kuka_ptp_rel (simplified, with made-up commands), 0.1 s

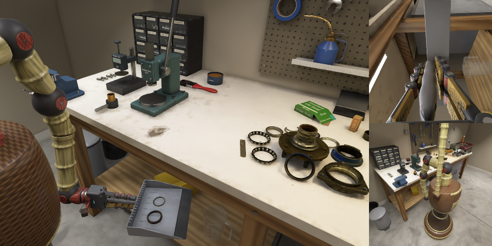R joints -15 80 73 38 78 -93 -79, 393 -182 597, 47 -88 1, -1 -1 -100, 21. Torso joints 258. Camera -40 -754 1380, 70 50 -51, 59 -81 1

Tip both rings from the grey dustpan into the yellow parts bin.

PTP_REL {A1 -2.85, A2 1.05, A3 0.99, A4 -3.02, A5 -0.53, A6 0.42, A7 -0.91}
GRIP(0.3)
SET_torso({t1 -0.8})
